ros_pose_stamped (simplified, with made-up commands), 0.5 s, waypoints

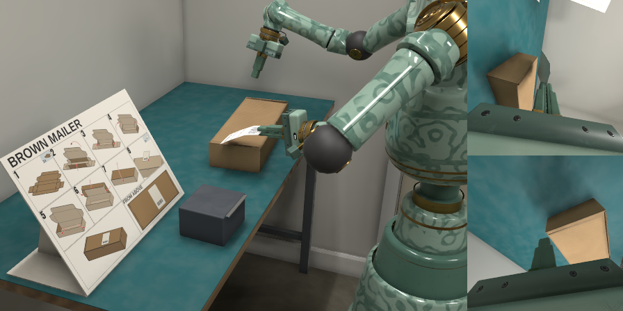R 602 -349 149, 25 27 -93, -94 28 -17, 0. L 456 80 136, 95 -26 -17, 16 -5 98, 0. Base. Camera 125 1339 688, 28 -86 -43, -95 -31 1
right_pose: {position: {x: 0.6021, y: -0.3492, z: 0.1492}, orientation: {x: -0.600, y: 0.778, z: 0.029, w: 0.184}}
right_gripper: {position: 0.0000}
left_pose: {position: {x: 0.4561, y: 0.0799, z: 0.1362}, orientation: {x: 0.611, y: 0.462, z: 0.391, w: 0.510}}
left_gripper: {position: 0.0003}
base: {forward: 0.0000, left: 0.0000, turn_left: 0.000}

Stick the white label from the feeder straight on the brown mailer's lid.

right_pose: {position: {x: 0.6069, y: -0.2259, z: 0.1493}, orientation: {x: -0.698, y: 0.692, z: 0.005, w: 0.184}}
right_gripper: {position: 0.0002}
left_pose: {position: {x: 0.4843, y: -0.0918, z: 0.1358}, orientation: {x: 0.600, y: 0.478, z: 0.403, w: 0.499}}
left_gripper: {position: 0.0000}
